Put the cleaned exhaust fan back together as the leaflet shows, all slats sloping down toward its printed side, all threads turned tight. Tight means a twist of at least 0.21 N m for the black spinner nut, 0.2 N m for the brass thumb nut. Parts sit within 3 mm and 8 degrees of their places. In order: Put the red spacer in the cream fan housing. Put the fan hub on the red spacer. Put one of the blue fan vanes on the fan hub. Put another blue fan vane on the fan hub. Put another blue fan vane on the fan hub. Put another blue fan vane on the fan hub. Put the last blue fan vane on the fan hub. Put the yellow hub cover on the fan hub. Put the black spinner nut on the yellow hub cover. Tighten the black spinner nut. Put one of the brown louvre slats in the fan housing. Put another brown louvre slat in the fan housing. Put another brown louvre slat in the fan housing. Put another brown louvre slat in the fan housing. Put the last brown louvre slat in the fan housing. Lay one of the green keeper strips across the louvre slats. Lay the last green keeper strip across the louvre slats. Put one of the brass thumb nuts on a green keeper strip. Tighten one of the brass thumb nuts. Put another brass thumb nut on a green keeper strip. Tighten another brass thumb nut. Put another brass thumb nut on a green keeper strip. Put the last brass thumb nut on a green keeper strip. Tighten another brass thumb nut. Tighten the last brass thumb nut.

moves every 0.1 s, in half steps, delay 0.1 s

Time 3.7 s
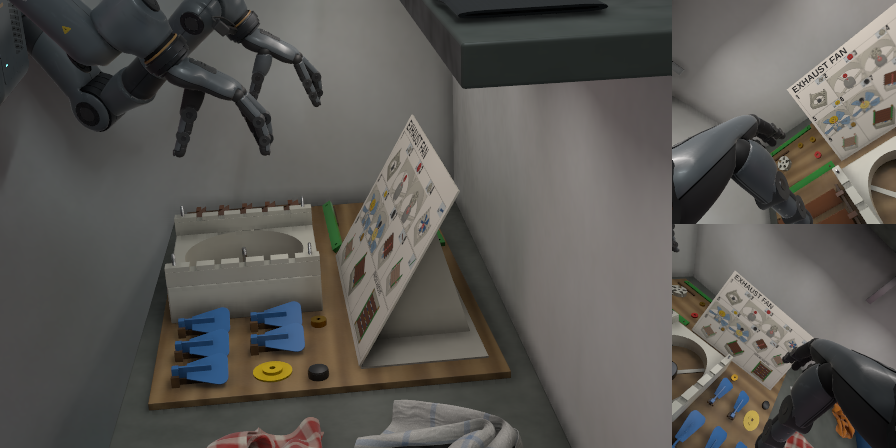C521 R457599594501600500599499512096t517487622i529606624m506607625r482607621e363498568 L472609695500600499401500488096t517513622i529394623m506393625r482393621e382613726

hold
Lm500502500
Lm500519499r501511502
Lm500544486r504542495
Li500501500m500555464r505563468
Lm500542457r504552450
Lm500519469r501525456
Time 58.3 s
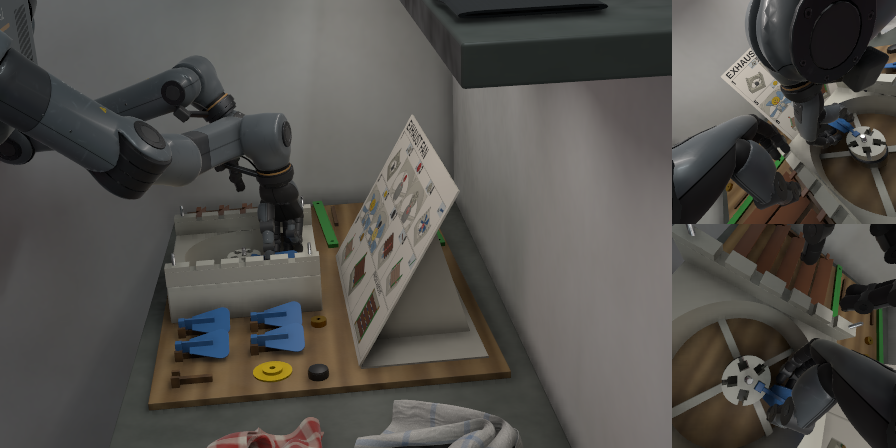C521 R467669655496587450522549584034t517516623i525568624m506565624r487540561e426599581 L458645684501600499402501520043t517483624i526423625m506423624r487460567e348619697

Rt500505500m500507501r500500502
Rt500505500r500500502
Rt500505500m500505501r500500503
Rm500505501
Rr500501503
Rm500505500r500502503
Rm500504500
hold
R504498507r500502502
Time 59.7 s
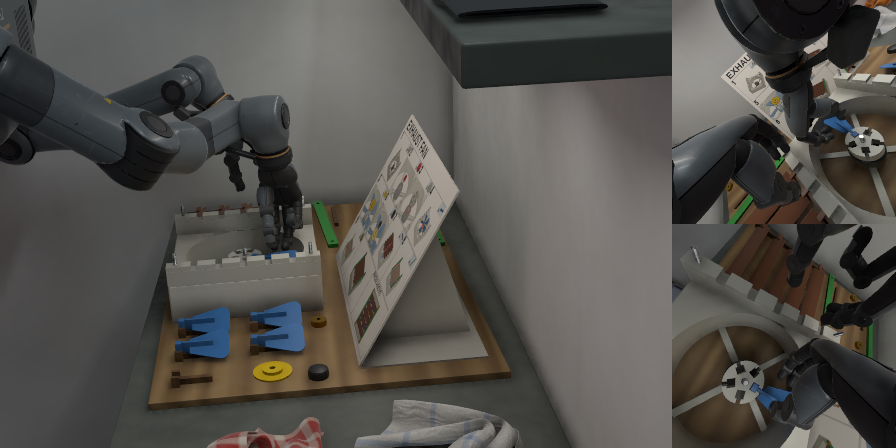C521 R467660658497587452521548585032t517523623i526571624m506573625r487542569e429595580 L458645684501600499402501520043t517483624i526423625m506423624r487460567e348619697

R473436432525480501500m500497500e496530379
R461458398535472503500r500499499e466546347
R455476379541468506500 L500498494
R451488375536472507500
R451492377528478507500
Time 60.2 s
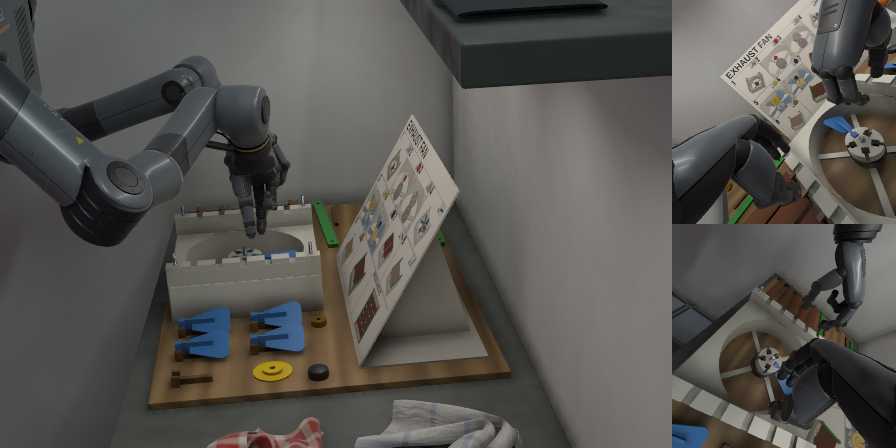C521 R459648636503598479500521598031t517523623i526571624m506571625r487540567e425602547 L458645684501600499402501520043t517483624i526423625m506423624r487460567e348619697

R452494384515488505500 L498500504
R452500384
R453516386
R457536396
R467568419
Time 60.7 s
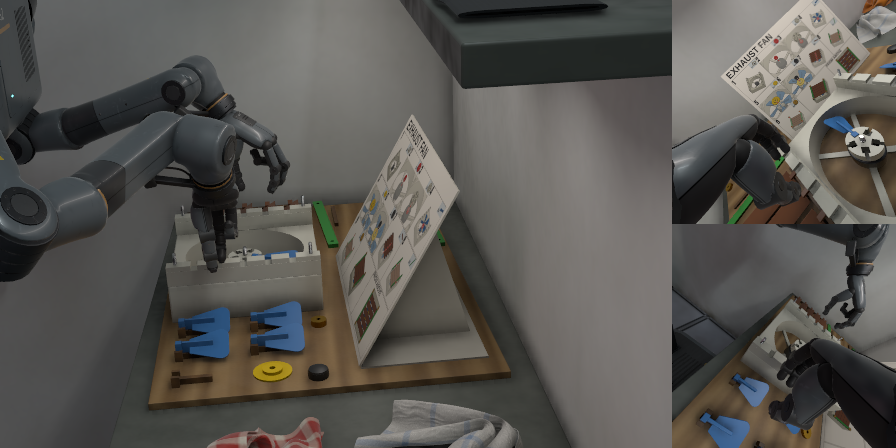C521 R446649605502599489493511599031t517523623i526571624m506571625r487540567e404598513 L458645684501600499402501520043t517483624i526423625m506423624r487460567e348619697

R478590449
R488586475
R496564493
R499534499
R500510500
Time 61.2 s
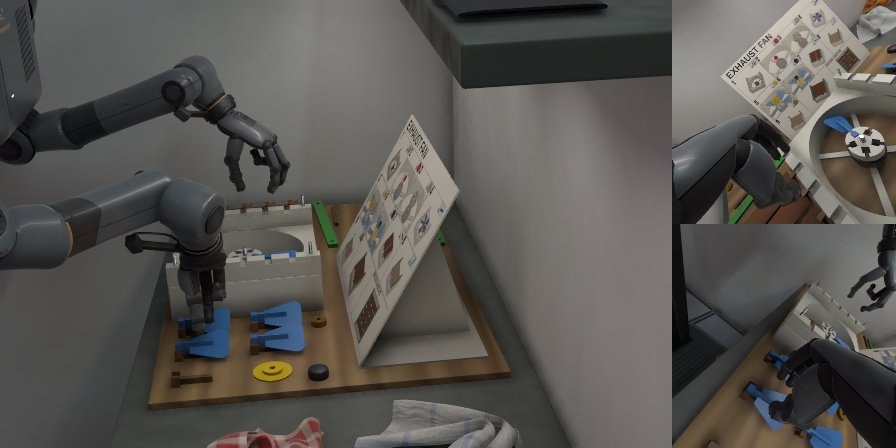C521 R442668595501599488493512599031t517523623i526571624m506571625r487540567e394598507 L458645684500600499402501520043t517483624i526423625m506423624r487460567e348619697

hold
hold
hold
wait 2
R501514499
R501528499
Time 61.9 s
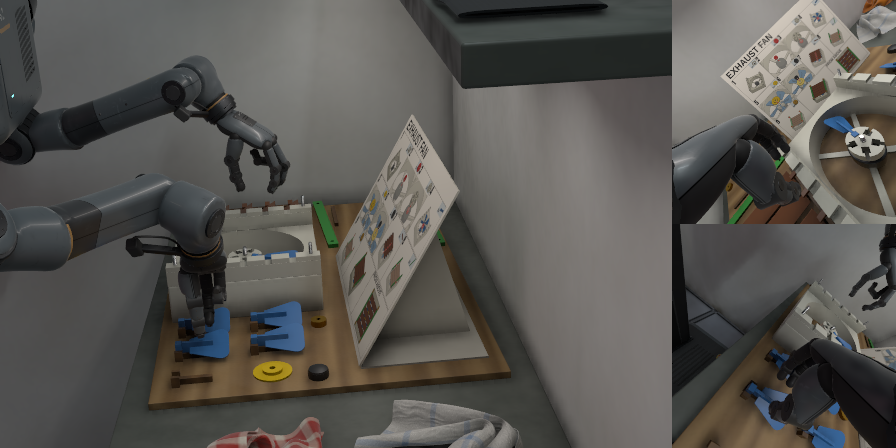C521 R442669595502599488493512599031t517523623i526571624m506571625r487540567e394598508 L458645684500600499402501520043t517483624i526423625m506423624r487460567e348619697

R501534499499500501500
R500530497
R500516497
hold
R500500500
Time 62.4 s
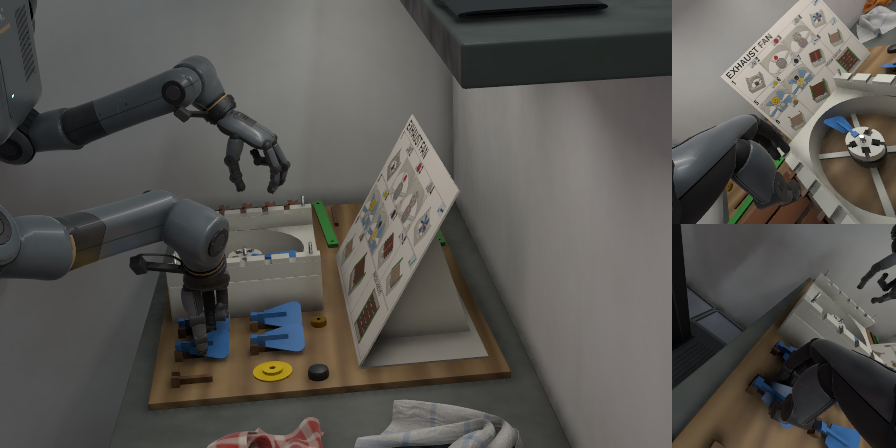C521 R442676594501599488493512599031t517523623i526571624m506571625r487540567e394600510 L458645684500600499402501520043t517483624i526423625m506423624r487460567e348619697

Rt500502500i500498500m500497500
R500500500t500504500i500496500m500495500
Rt500504500m500495500
Rt500504500i500496500m500494500
Rt500504500i500496500m500494500
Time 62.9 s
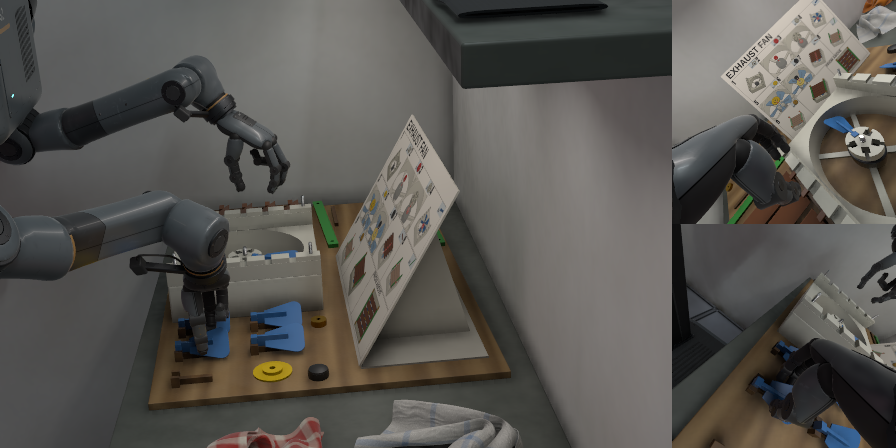C521 R443676594501599488493512599023t517527624i525567624m506566625r487540567e394600510 L458645684500600499402501520043t517483624i526423625m506423624r487460567e348619697

Rt500504500i500496500m500494500
Rt500499500i500496500m500494500
Ri500496500m500494500
Ri500496500m500494500
Ri500496500m500494500
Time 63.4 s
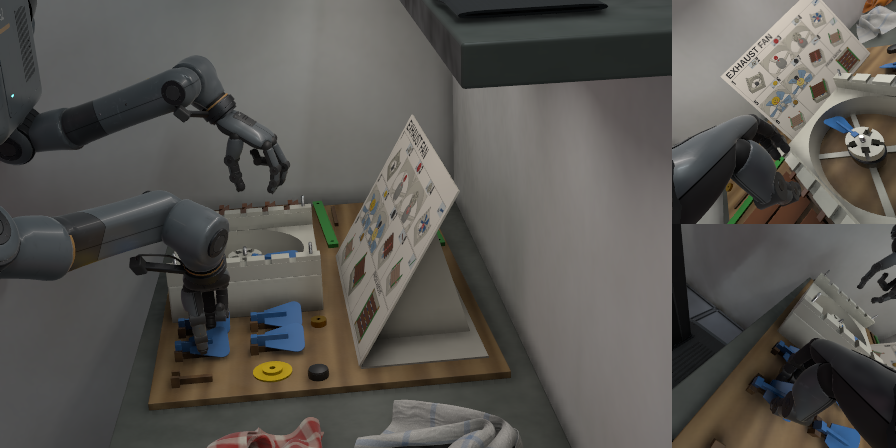C521 R442676594501599488493512599015t517528624i525562624m506557625r487540567e394600510 L458645684501600499402501520043t517483624i526423625m506423624r487460567e348619697

Ri500495500
Ri500495500
Ri500495500
Ri500495500
Rt500506499i500499499m500498498
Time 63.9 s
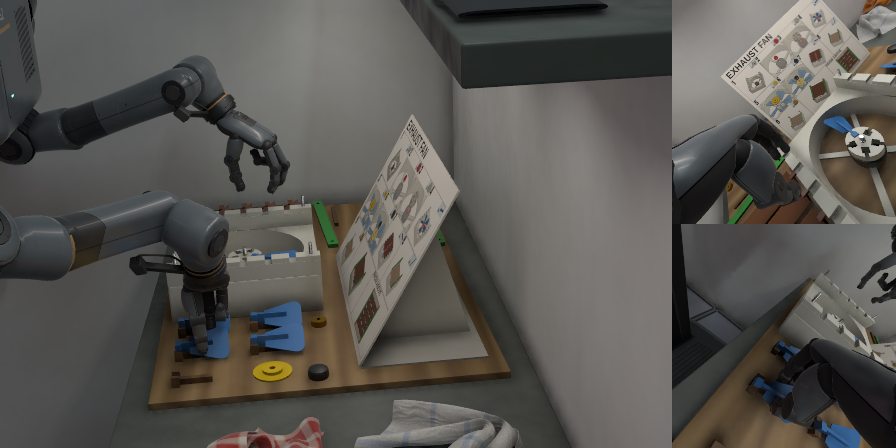C521 R442676594501599488493512599010t517527624i524555625m506552625r487540567e394600510 L458645684501600499402501520043t517483624i526423625m506423624r487460567e348619697

Rt500511498i500498499m500496498r500500497
Rt501513497i500497498m500493497
R500498500r500500497
Rm500493497r500500497
R500496503r500500497
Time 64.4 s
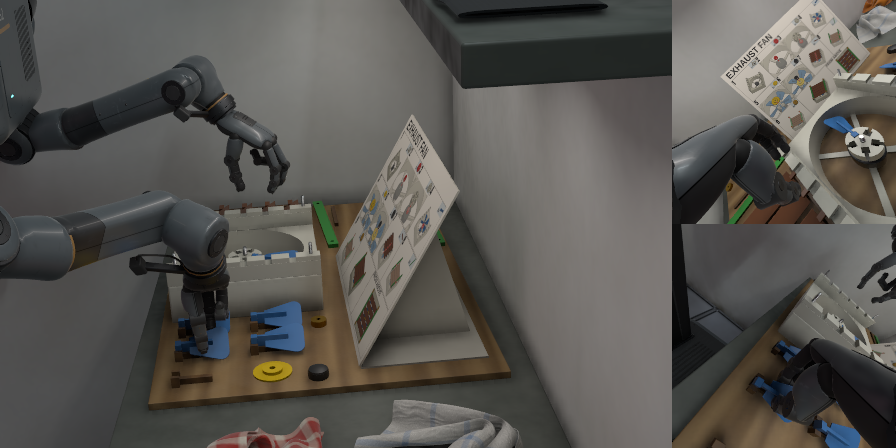C521 R442676594501599488493512599004t517530623i524551623m506550625r487540564e394600510 L458645684501600499402501520043t517483624i526423625m506423624r487460567e348619697

R500492503r500500497
R500490500r500500497
R500488500
R500486500r500501497
R500486500
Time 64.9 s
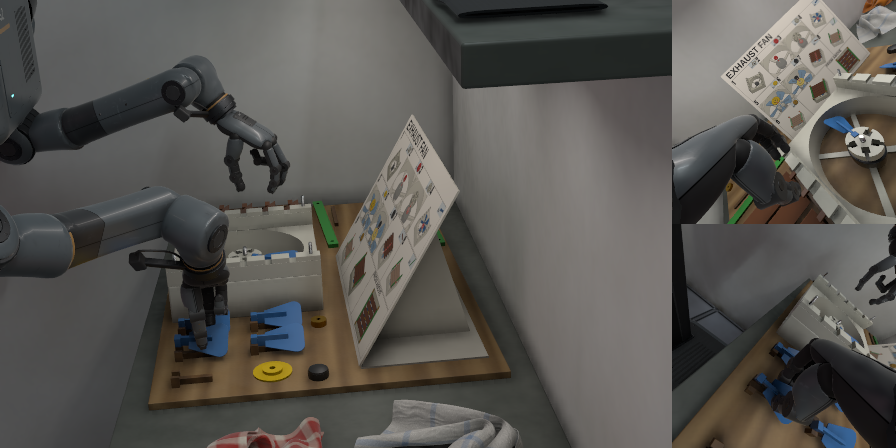C521 R442674594501599488493512599003t517531623i524552623m506549624r487540559e394599509 L458645684501600499402501520043t517483624i526423625m506423624r487460567e348619697

R500486500
R500486500i500497499r500501499
hold
hold
hold
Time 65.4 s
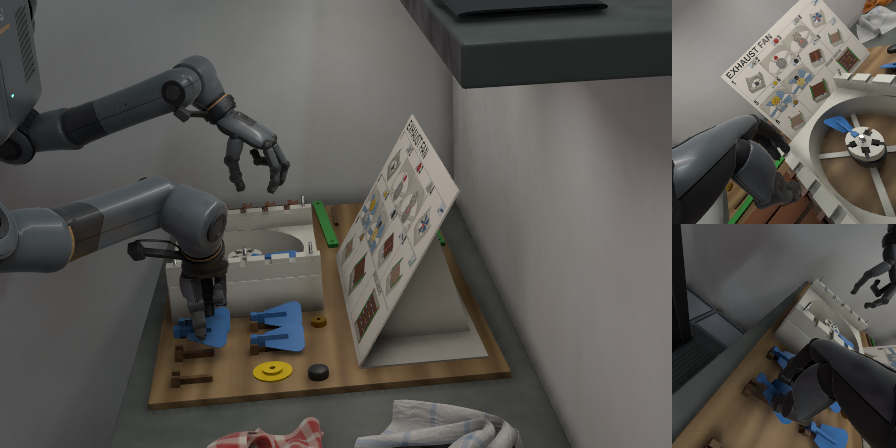C521 R442670594501599488493512599003t518531623i524552624m506549624r487542557e394598508 L458645684501600499402501520043t517483624i526423625m506423624r487460567e348619697

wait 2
R501474501
R503448506500504500500
R506426522497518500500
R512414540493534501500
R524422568489554502500e526540549
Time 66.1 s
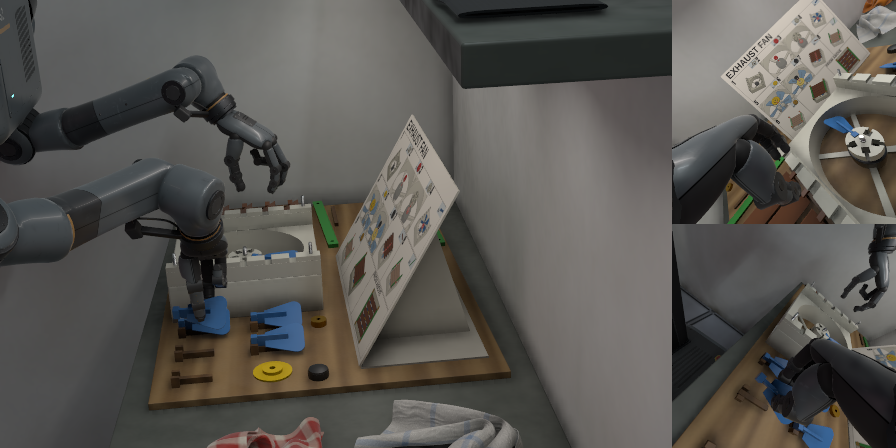C521 R443660596501599487499513599003t518531623i524552624m506549624r487542557e395597507 L458645684500600499402501520043t517483624i526423625m506423624r487460567e348619697

R533436589486570505500
R536450599485580508500
R538460604485586508500
R538470604488588511500
R536480602491586511500t499509498r500501500
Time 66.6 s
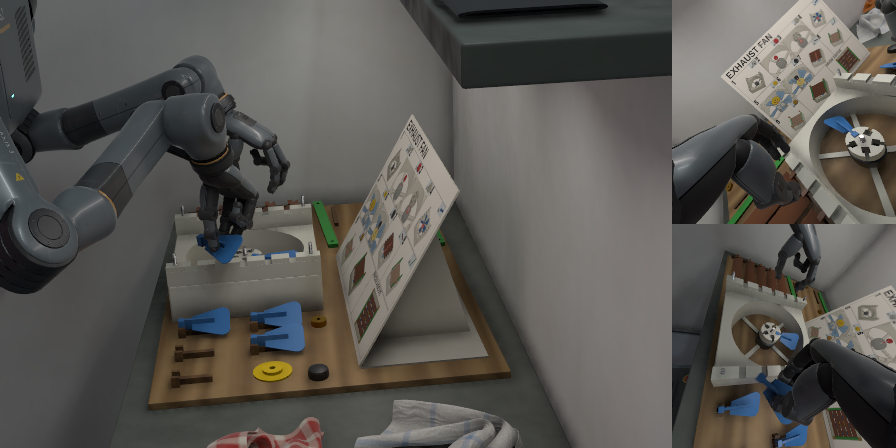C521 R451644619483596480558526577003t518531623i524552624m506549624r487542557e407609530 L458645684500600499402501520043t517483624i526423625m506423624r487460567e348619697

R531508588494576511500
R524538570495560510500e519500583
R516568545497540506500e516494542
R510588523500522503500e502500517
R504580507501510501500
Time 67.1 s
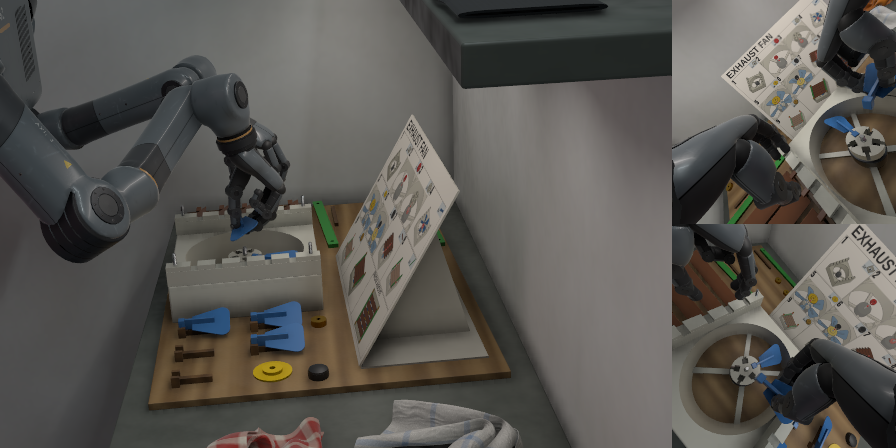C521 R458649641464593491589537527003t517531623i524552624m506549624r486543557e414612557 L458645685501600499402501520043t517483624i526423625m506423624r487460567e348619697

R500560500
R497534497
hold
hold
hold
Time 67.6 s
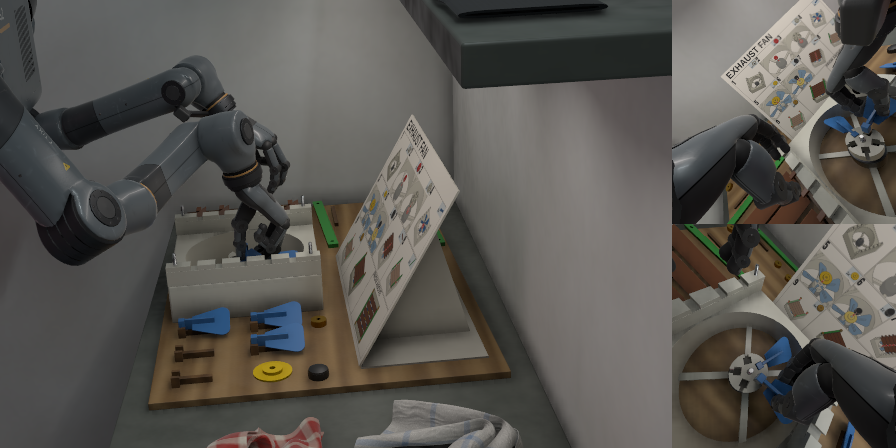C521 R458662642463593493590538523003t517531623i524552624m506549624r486543557e412613558 L458645684501600499402501520043t517483624i526423625m506423624r487460567e348619697

hold
R500500500
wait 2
R499504501494500500500
R499510501492500500500
R500514500494500500500
R500514500
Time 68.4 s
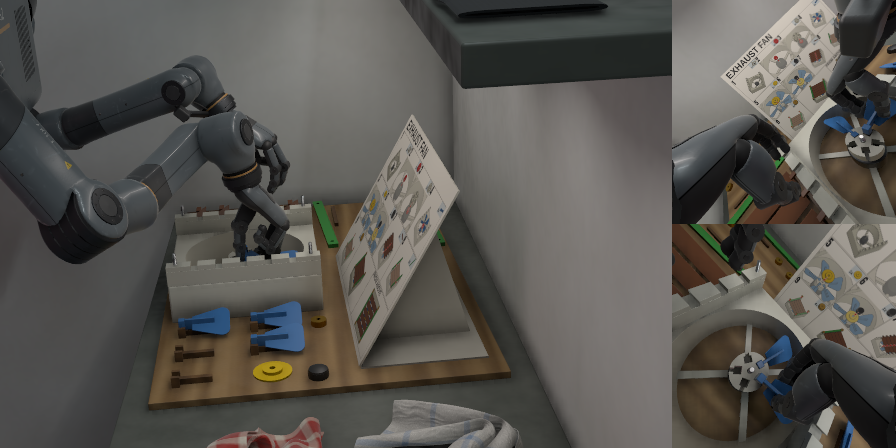C521 R458663642463592490590538522003t517531623i524552624m506549624r486543557e413613560 L458645684501600499402501520043t517483624i526423625m506423624r487460567e348619697

R499510499
R499504499
hold
hold
hold
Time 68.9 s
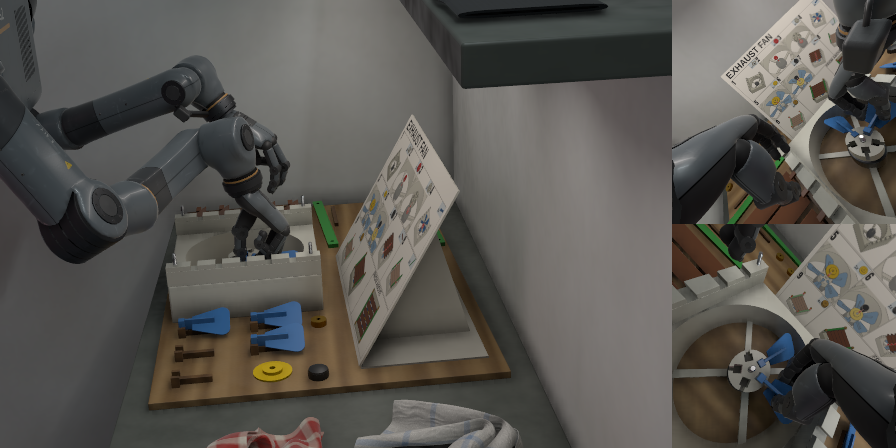C521 R458665642463592489590538522003t517531623i524552624m506549624r486543557e413613560 L458645684501600499402501520043t517483624i526423625m506423624r487460567e348619697

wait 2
R500506500
R501514501500496500500
R508516506500476500500
R518512511500454500500
R523508517500438500500
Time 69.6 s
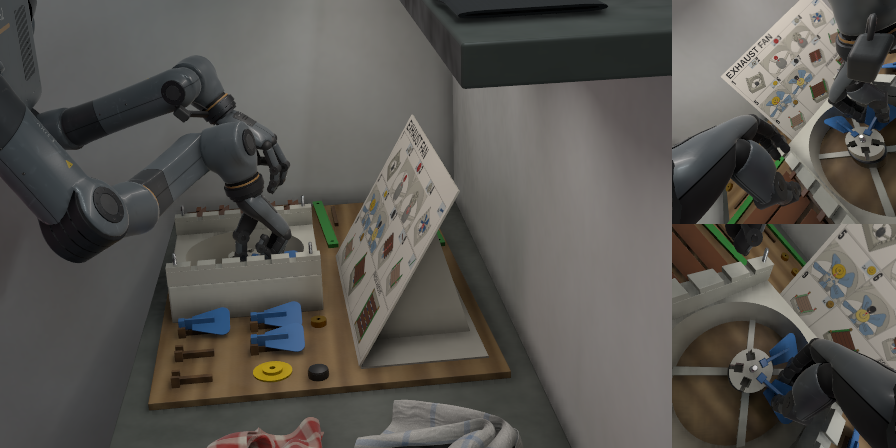C521 R459667642464592486588538529003t517531623i524552624m506549624r486543557e414612560 L458645684501600499402501520043t517483624i526423625m506423624r487460567e348619697

R526504522500430500500
R523500528501424501500
R520498531501420501500
R514500533501420499500
R510500532501426499500
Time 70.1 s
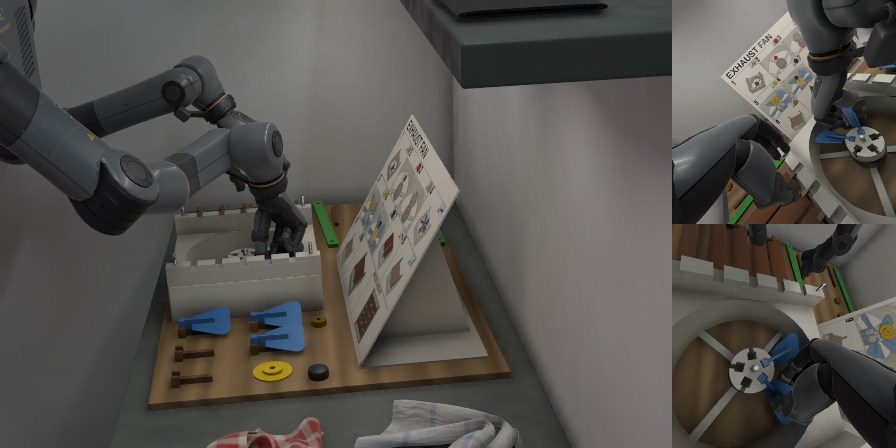C521 R466668649483592465544539581003t517531623i524552623m506550625r486543557e426602567 L458645684501600499402501520043t517483624i526423625m506423624r487460567e348619697

R504498529501434501500
R500500524500444500500t500507498i500498499m500495497
R499500514500468500500t500502499i500499500m500498499
Rt500499500i500501500m500501500
R500498500501498499500t500499500m500502500
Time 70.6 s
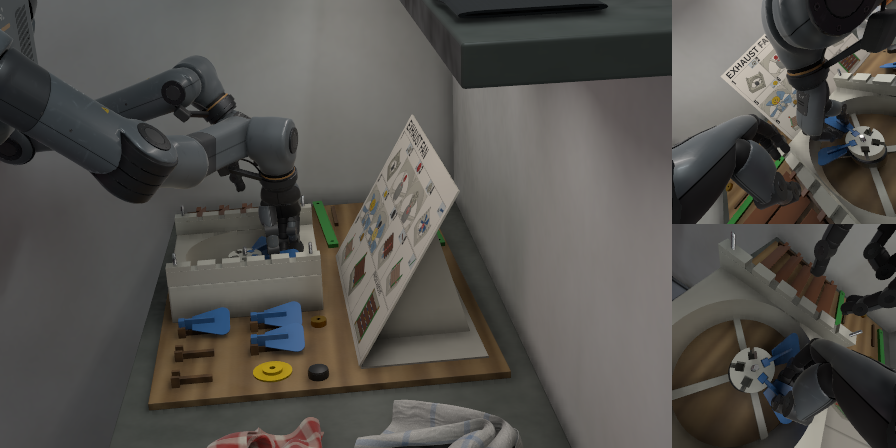C521 R467668655500592461502539592004t517530623i524552624m506550625r486543557e429597574 L458645684500600499402501520043t517483624i526423625m506423624r487460567e348619697

Rt500498500i500502500m500502500
R499500499500500500500t500498500i500503500m500503500
Rt500495500i501508500m500507500r500499501
Rt500495500i501511501m500514500r500499505
Rt500497500r500497507
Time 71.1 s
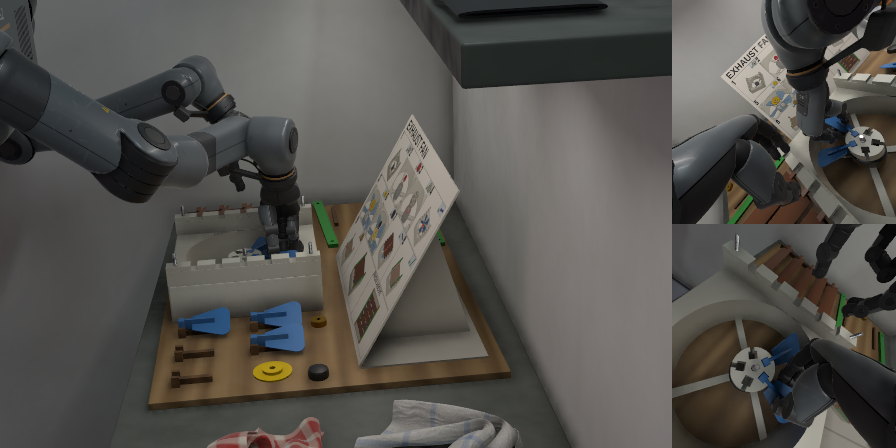C521 R467668655501592461502539592014t517526623i524558624m506556625r487542557e429598574 L458645684501600499402501520043t517483624i526423625m506423624r487460567e348619697

Rt500501500i501506501r500498507
Rt500503500r500499505
hold
Rr500500502
hold
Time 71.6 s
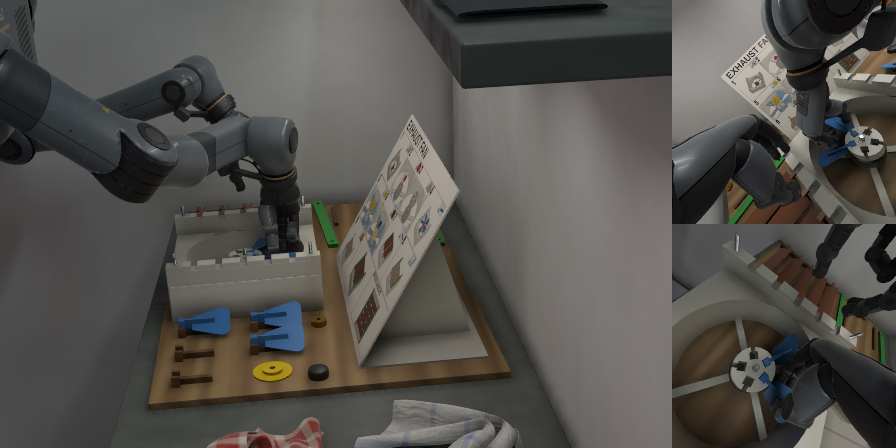C521 R467668655501592461502539592022t517527623i525566625m506566625r487540566e429598574 L458645684501600499402501520043t517483624i526423625m506423624r487460567e348619697

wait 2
R501496501
R501482507
R499466511
R500450508e516484494
R501438499t500497500i500503500m500503500e518482481
